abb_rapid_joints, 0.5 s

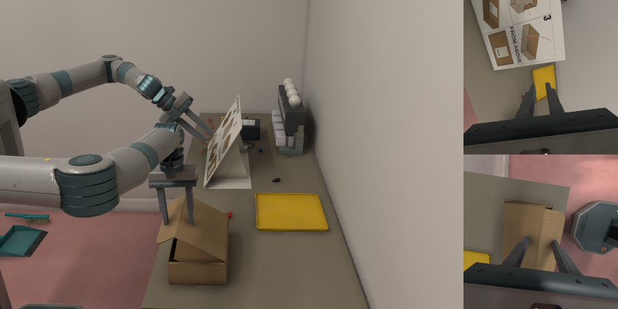R joints 93 16 -97 96 89 -83 -9, 597 1 151, 5 0 -100, -100 0 -5, 62. L joints 91 71 -90 127 -131 67 -24, 648 373 256, 73 0 -68, 68 0 73, 26. Torso joints 635. Base. Camera 776 -962 817, -2 90 -43, 100 3 0
T_ROB_R: MoveAbsJ [93.0,15.7,-97.1,96.4,89.0,-83.1,-9.4], vmax, fine, tool0;
T_ROB_R: g_MoveTo 61.7;
T_ROB_L: MoveAbsJ [91.2,70.8,-90.4,127.3,-131.3,66.7,-24.2], vmax, fine, tool0;
T_ROB_L: g_MoveTo 26.2;
Set_torso [635.3];
Set_base [0.0,0.0,0.0];

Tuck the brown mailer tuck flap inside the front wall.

T_ROB_R: MoveAbsJ [93.7,16.3,-103.4,112.5,63.3,-81.3,10.7], vmax, fine, tool0;
T_ROB_R: g_MoveTo 53.6;
T_ROB_L: MoveAbsJ [91.2,70.7,-90.4,127.2,-131.1,66.7,-24.3], vmax, fine, tool0;
